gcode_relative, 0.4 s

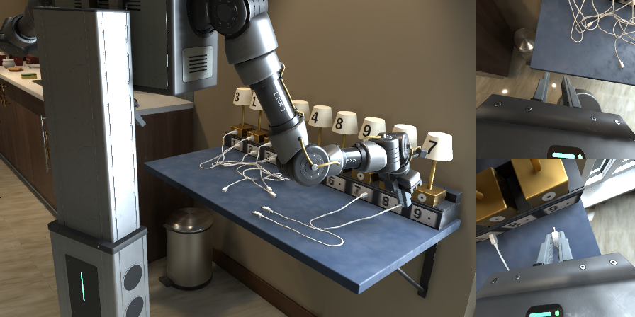R 496 -605 87, 40 -22 -89, -48 -88 0, 12. L 410 332 199, 53 -22 -82, -39 -92 0, 25. Base. Camera -753 -725 604, 83 45 -33, 49 -87 3

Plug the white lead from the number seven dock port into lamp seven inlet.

T1 G91 G1 X25.2 Y-17.5 Z3.3 A0.2 B0.3 C6.7 S0.0
